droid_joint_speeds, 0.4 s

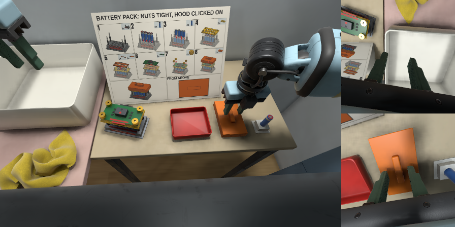R joints 115 49 -101 113 -97 79 64, 462 -226 860, 2 0 -100, 1 -100 0, 36. L joints 132 56 -89 102 -79 102 -141, 491 310 1057, 0 0 -100, 16 99 0, 39. Torso joints 409. Base. Head -3 58. Camera 182 -3 1300, 53 -3 -84, -5 -100 0

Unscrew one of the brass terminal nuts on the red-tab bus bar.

[0.29, 0.03, 0.15, 0.05, 0.31, 0.26, -0.02, 0.67, -0.20, -0.28, -0.07, 0.42, -0.11, -0.32, -0.31, 0.71, -0.004, 0.000, 0.000, 0.000, 0.00, 0.00]
